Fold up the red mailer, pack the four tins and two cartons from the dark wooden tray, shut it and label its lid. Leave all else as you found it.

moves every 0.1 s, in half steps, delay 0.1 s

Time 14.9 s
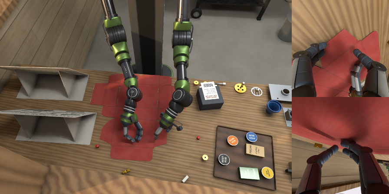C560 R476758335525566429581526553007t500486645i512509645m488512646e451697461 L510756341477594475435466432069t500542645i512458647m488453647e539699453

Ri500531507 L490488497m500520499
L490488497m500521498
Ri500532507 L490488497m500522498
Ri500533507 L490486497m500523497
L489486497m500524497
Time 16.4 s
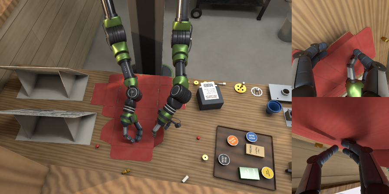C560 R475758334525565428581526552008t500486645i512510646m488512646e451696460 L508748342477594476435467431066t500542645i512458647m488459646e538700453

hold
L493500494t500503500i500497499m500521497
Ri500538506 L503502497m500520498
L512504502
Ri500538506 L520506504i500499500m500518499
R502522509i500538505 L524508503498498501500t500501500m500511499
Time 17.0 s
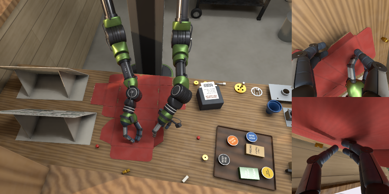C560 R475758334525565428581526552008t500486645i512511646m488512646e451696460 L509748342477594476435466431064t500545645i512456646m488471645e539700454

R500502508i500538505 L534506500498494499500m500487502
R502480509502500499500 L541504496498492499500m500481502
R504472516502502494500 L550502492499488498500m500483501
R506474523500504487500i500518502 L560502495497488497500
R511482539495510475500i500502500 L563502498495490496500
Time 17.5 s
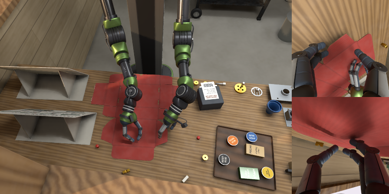C560 R476755335526566429582524552024t500486645i512542652m488512646e450700465 L518750341479594474439466428071t500545645i512456646m488459647e542702456

R515488555492514464500i500478498 L561502504494496498500
R522490578488514463500i500472496 L552502507492502500500
R527484592485510468500i500476495 L539502510489508501500
R531474604480504483500i500486496 L524502511487512502500
R536464609475496499500 L513502512485516502500
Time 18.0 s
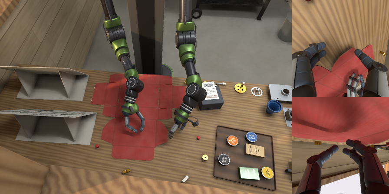C560 R480751350534553422590507544011t500486645i512517648m488512646e446711484 L530750342479592468439462430072t500545645i512456646m488456646e546704459

R538452618471488520500 L503500511482520503500
R542444623468482538500 L495496511480524502500
R543442626463478554500i500499500 L487494509478526504500
R545446622462474564500 L481492509478526504500
R544460618464470571500 L475492505475524505500
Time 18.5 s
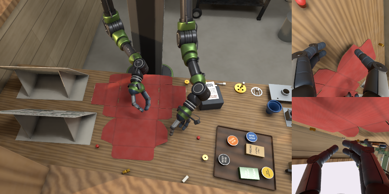C560 R489740377532541415579538548009t500486645i512513646m488512646e439718508 L530750344471586459429452448072t500545645i512456646m488456646e548706462

R544472611467468574500 L472492502475524505500
R543494605471468575500 L468492496474524505500
R542510603473466575500 L464490493474524505500
R537534599479464577500 L459494490476522503500
R532552595484464574500 L457500485479520502500
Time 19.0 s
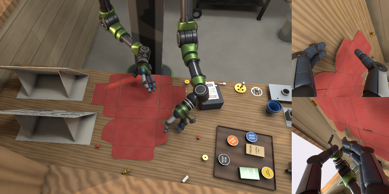C560 R499737401530539413532582548009t500486645i512513646m488512646e428719523 L523748343460576449424442473072t500545645i512456646m488456646e548705461

R523564582489468564500 L457506483484516499500
R515566567495474553500 L461510484488514498500
R508562544498482533500 L467514490492510498500
R503558524501490519500 L470514495497506497500
R501554511 L472514504
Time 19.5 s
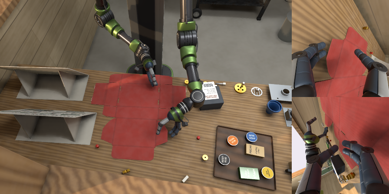C560 R503751416530547417486589544009t500486645i512513646m488512646e422718527 L514750339455571446421440488072t500545645i512456646m488456646e546701455

R501548504 L474512511
R499532502 L482508511
R499518502500500500500
Ri500505502m500505502
Ri500507502m500507502
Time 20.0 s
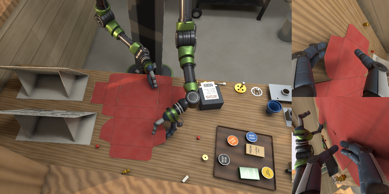C560 R503757417530547417484588544003t500486645i512507645m488507645e424718526 L509752340455571446420441488072t500545645i512456646m488456646e545702456

Ri500509503m500508503
Ri500510503m500510503
Ri500511503m500511503
Ri500512503m500512503 L490500505500502500500
Ri500513503m500513503 L474502511
Ri500513504m500513503 L459504517500504500500
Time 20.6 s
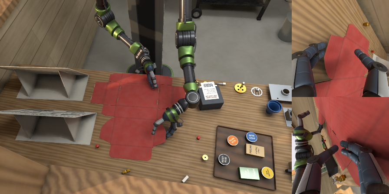C560 R503757417529548417484588545004t500486645i512508645m488508645e424718526 L509753340455571447420441488073t500545645i512456646m488456646e544702456

Ri500514504m500514503 L452504519
Ri500514504 L454502520498502508500
R499514502i500515503m500515503 L462496522494500521500
Ri500515503 L468496524490500534500i500502500
Rm500515504 L469494526489500545500
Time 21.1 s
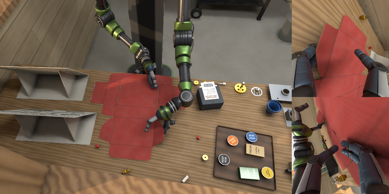C560 R503757417529547417484588545006t500486645i512510646m488510646e424718526 L499753345449567446425435491073t500545645i512455646m488455646e542705460

Ri500515504m500516504 L474492524486498546500
Ri500515504 L481488521483498543500i500501500
Ri500516504m500516503 L490480518480496538500
L502470515477494535500
L508470507488492534500m500503500
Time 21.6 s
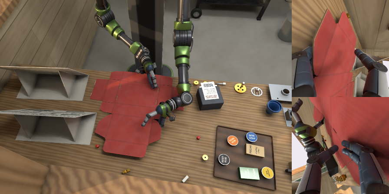C560 R503757417529547417484588545008t500486645i512511647m488511646e423718526 L494749349432540438449414500074t500545645i512455646m488454646e542706462

Rm500516503 L511478493505492531500
L510484480524492532500m500504500
Ri500516503 L510488474533492531500m500505500
L511490472536492532500m500506501
L511490470538492532500
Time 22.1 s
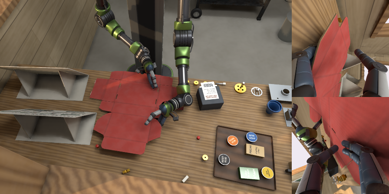C560 R503756417529547417484588545008t500486645i512511647m488512646e424718526 L497745347428529437472405488074t500545645i512456646m488453646e542704459

Rm500516503 L509490469538492532500m500506501
L509492469538492532500
Ri500517503 L509492469539492531500m500506500
L509492469539492531500
L509492471539492531500
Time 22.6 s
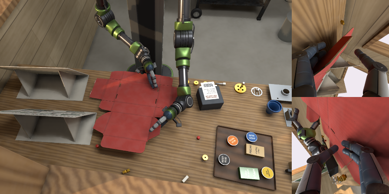C560 R503756417529547417484588545008t500486645i512511646m488512647e423718526 L499743340424528441498409459072t500545645i512456646m488456647e542701455

Ri500518504m500516503 L508492473539492531500
L506496481539492531500
L501504490539490529500
L497508497542490527500m500503500
L493512502542490527500
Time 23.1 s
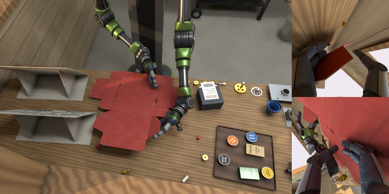C560 R503756417529547417484588545008t500486645i512511646m488512647e423718527 L501743336421527445521427435071t500545645i512456646m488458647e542701455

Ri500519504 L493510504541490525500m500501500
L494510507535492521500
L490512520528502511500m500499500
L485514542516516496500m500498500
Ri500519504 L481516557509528484500m500496499
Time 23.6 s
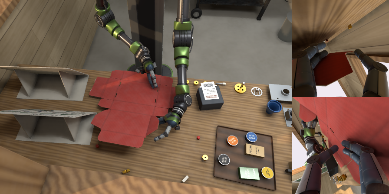C560 R503756417529547417484588545008t500486645i512512646m488513647e423718527 L499745338418528450532451419070t500545645i512456646m488461647e541704460

L478514560504532478500m500495499
L476510553506536475500m500494499
Ri500520504m500515503 L474504544508538473500m500494500
L474500536511538472500m500494500
L479500535513536472500m500493500
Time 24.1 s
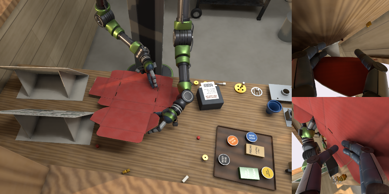C560 R503756417529548417484588545009t500486645i512511646m488513647e423718527 L494747349414544474502452413070t500545645i512456646m488460647e542705461

Rm500514503 L490498541515534477500m500492499
L505496552520536481500m500490499
Ri500520504 L516500563527536485500m500488499
Rm500513503 L517506574533532489500m500488499
L514510579534530491500m500489499
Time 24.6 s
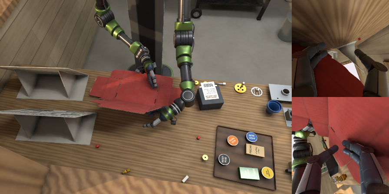C560 R503756417529548417484588545009t500486645i512513647m488513647e423718527 L493746360418557505471466411071t500545645i512456646m488458647e543703457

L507518581534526491500
L502522578531526488500
Ri500518503m500512503 L498524570527524487500
Ri500517503 L495520557514524488500
L495518544502526488500i500498500m500496500
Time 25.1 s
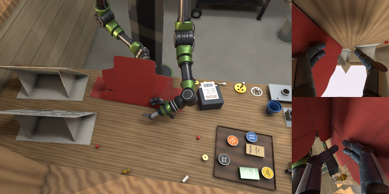C560 R503756417530547417484588545010t500486645i512514648m488513647e423718527 L494750377426558534452490413074t500545645i512458647m488451646e543703458

L495514530492522491500m500499500
Ri500516502m500511503 L497510516i500493500m500501500
Li500491501m500502500
L500508506i500489501m500502501
Li500487501m500502501
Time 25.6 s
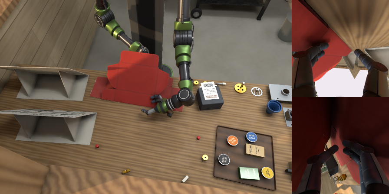C560 R503756417530547417484588545009t500486645i512513647m488513648e423718527 L493752382434563541441491419070t500545645i512463646m488453647e542703458

Rm500511502 Li500486501m500503500
Li500484501
Ri500516503 Li500483501m500502500
L502502492499492504500i500481500
L505492468499478510500i500480500
Rm500511502 L510482438491466516500i500480500
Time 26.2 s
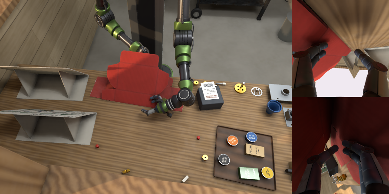C560 R503756417530547417484588545009t500486645i512512647m488512647e423718527 L493751379431562538445489417073t500545645i512456647m488455647e542703458

L511474414478462518500
L506474404468462515500i500493499
L496482409463464512500i500502500
L488494421465464510500i500506500
L484504435470464510500i500511500
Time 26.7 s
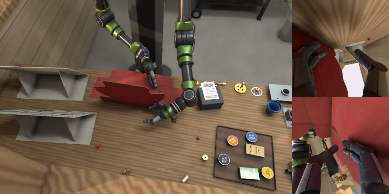C560 R503756417530547417484588545009t500486645i512512647m488512647e423718527 L493747360418557504472466410078t500545645i512445647m488456647e543703458

L491506445474462515500i500510500
L505508456481458521500
L519508466486458527500
L525508472489460528500
Ri500516503 L521506477491468522500i500501500
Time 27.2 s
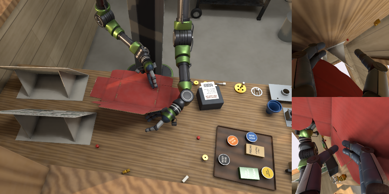C560 R503756417530547417484588545009t500486645i512513647m488512647e423718527 L495748349414542472505452413073t500545645i512455647m488456647e542706463

L512504487
hold
hold
L500502500
hold
hold
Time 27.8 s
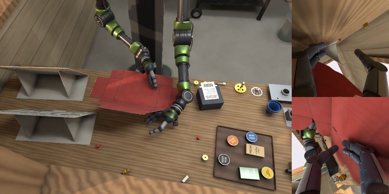C560 R503756417530547417484588545009t500486645i512512647m488512647e423718527 L496748348414537464515450415073t500545645i512455647m488456647e542707464

R500492500t500492500i500525502m500521501 L510478486500506500500t500498500i500501500m500501500
R498468501499502498500t500483500i500535500m500530499 L520456475500512500500t500492500i500506500m500506500
R491450508497506489500t500476500i500543497m500535498 L528440469500516500500t500498500i500502500m500502500
R482442518496510478500t500479500i500542493m500538494 L533442474500516500500t500491499i500507499m500507499
R469432528499518462500i500531492m500519497 L543448488497512497500t500501500i500501500m500500499
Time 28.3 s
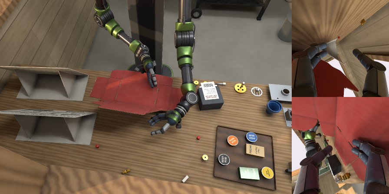C560 R502749417530546416490589545068t500464646i512552646m488547645e421718529 L500740343412537471508450414064t500540645i512459646m488460646e545703457

R452426536503526449500i500504499m500498501 L559454499492506493500m500499500
R435430541512532439500i500484503m500487503 L575458514489502488500
R422440543521536431500i500479505 L587460524486502483500i500499500
R418460550532538430500i500484503m500493501 L591464538485506474500t500501500
R419480555539538432500 L585472551485508468500
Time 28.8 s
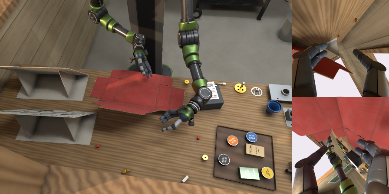C560 R487735426530542414542575551068t500458646i512545646m488543647e410715536 L517731346415544471499443418065t500542645i512459646m488459646e551705461

R427502563545534442500i500496500 L571484563486510458500
R437520569547528454500 L551498572488512450500
R447544580552522474500 L532512581489518440500
R453562586552514495500 L515524588491520433500
R460572578540504520500 L499532587492522429500
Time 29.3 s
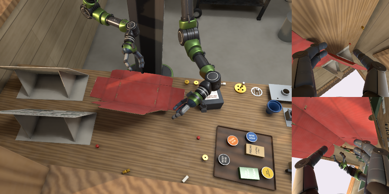C560 R473741442528563428571537560066t500458646i512541646m488542647e398710541 L529732362436572474466442426066t500542645i512459646m488459646e551711473

R467570561528494540500 L487534584492524429500
R473560540515490548500 L479530575492526435500
R478546525505488547500 L473528569493526439500
R483534514499488544500 L468524565493528441500
R485526508497488539500 L461522566491532441500
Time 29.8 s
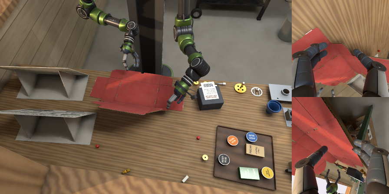C560 R466754451509577436553551568066t500458646i512541646m488542647e394709537 L525739379475594477429466439066t500542645i512459646m488459646e544716485

R488518505496490534500 L452518569487540440500
R491514503495490530500 L440518574484548441500
R493510502493490529500 L426516574483556445500
R496510501491490529500 L412518571482562451500
R496506501491490529500 L398522567482566461500
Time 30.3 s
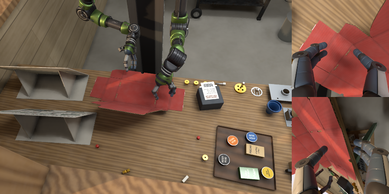C560 R464758452495574433533565569066t500458646i512541646m488542647e395710534 L511743394508594468403499474066t500542645i512459646m488459646e540718497

R496506501492490527500 L389526563485568474500
R498504499492490527500 L396526552491560489500
R498504499490492526500 L409526539498548501500
R500502500492494519500 L434528524502532509500
L456530508502520509500
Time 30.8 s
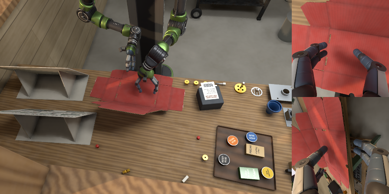C560 R463758451485567427514574566066t500458646i512541646m488542647e396710532 L489749404502591458402509516066t500542645i512459646m488459646e538718501

L479540494502510507500
L490548484
L498552485
L500550487
L502534494
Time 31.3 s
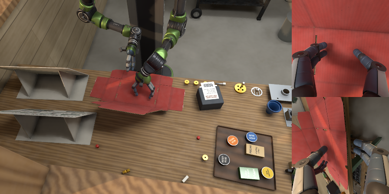C560 R463758451485567427513575565066t500458646i512541646m488542647e396710532 L485759401497591459402506520065t500541645i512459646m488459646e538718499

hold
Lm500501501
hold
Lt500502501
hold
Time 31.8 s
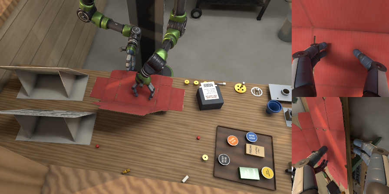C560 R463758452485567427513575565066t500458646i512541646m488542647e396710532 L486759401496591458402505520065t500541645i512459646m488458646e538718499

hold
Lm500501502
R503502497
Lt500502502
Lm500501502
hold
Lt500503501
hold
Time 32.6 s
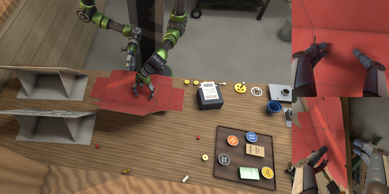C560 R463759452485567427513575565066t500458646i512541646m488542647e396711532 L486759401496591458402505520065t500541646i512459646m488459647e538718499

R496500486 Lm500501501
R491500466 Lt500503500
R488496457
R490488464 Lt500504500
R494478477
R497468491496498501500
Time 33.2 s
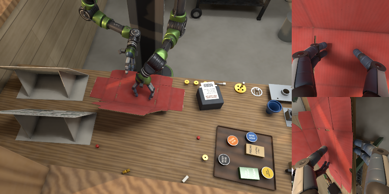C560 R461757445485567427513574565066t500458646i512541646m488542647e399711537 L486759401497591458402506520066t500542646i512459646m488459647e538718499

R499462496489498501500
R500458494484500504500
R496456484484500504500i500497500m500497500
R495450469486500504500 L502524501
R491448453491500502500i500494500m500494500
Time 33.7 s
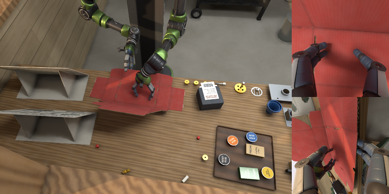C560 R461749443484560421512580559069t500458646i512545647m488545647e398710538 L486759401497591458402506520066t500542645i512459646m488460647e538718499

R489454440i500493500m500493500 Lm500500501
R487466431496500501500i500492500m500492500
R485482424494500500500
R486498423489500501500i500494500m500494500
R486514423484500504500
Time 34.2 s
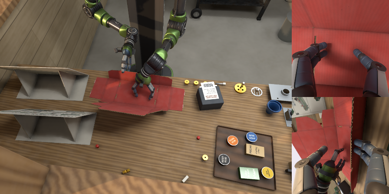C560 R458740430484556419511583555065t500458646i512541646m488541647e407712543 L486759401497591458402506519066t500542645i512459646m488460647e538718499

R490514449489500503500 Lm500499501
R500502494500500500500
R507492538509500498500i500502500
R514494565511500497500i500503500
R515502569509500498500i500504500
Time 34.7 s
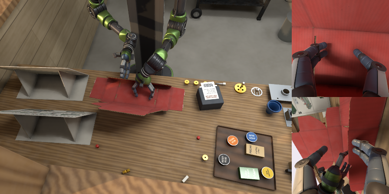C560 R458740427484555418511584554062t500458646i512538646m488538646e407712542 L486759401497591458402505519066t500542645i512459646m488460646e538718499

R513508560
R513500554m500501500
R511482553
R513468554m500503500
R511460553m500503500 Lm500498501
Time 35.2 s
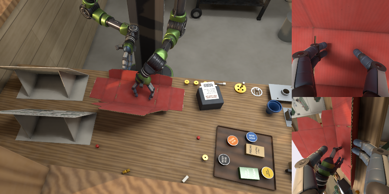C560 R460739442484557419511582556064t500458646i512541646m488538646e396710538 L486759401497591458402505519066t500542645i512459646m488459646e538718499

R510468543
R506482523
hold
hold
R501500498
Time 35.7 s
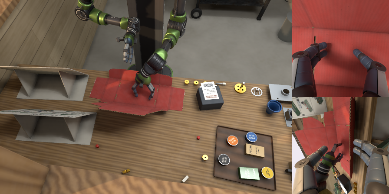C560 R462733449484557420511582556065t500458646i512541646m488540646e393709534 L486759401497591458402505519066t500542645i512459646m488459646e538718499

Lm500498502
R492502498502504499500t500505500i500495500m500495500
R480502498510512495500
R468504496515520492500t500505500i500495500m500495500
R460504494519526491500t500501500i500499500m500499500 Lt500504501
R456504487522532490500t500506499i500495500m500495500
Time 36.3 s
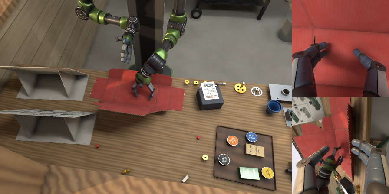C560 R457734448478564426520577561055t500463646i512536646m488536647e394709536 L485759401497591458402506519065t500542645i512459646m488459647e538718499

R448502478527540487500t500503500i500497500m500497500 Lm500498501
R446502465529546486500t500506499i500496500m500496500
R446504450529546486500t500499500i500499500m500499500
R448506436529544486500
R447508426528540483500m500501500
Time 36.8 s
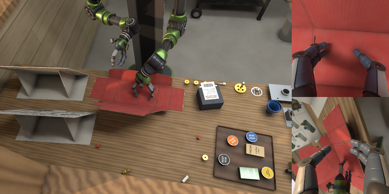C560 R444735441466581452549559564049t500467645i512533646m488532647e412714539 L486759401497591458402505519065t500542646i512459646m488459647e538718499

R445512412529536481500
R438518400529532480500
R432526387531528474500
R424534379531522466500 Lm500497501
R424542377532516457500 Lt500504500
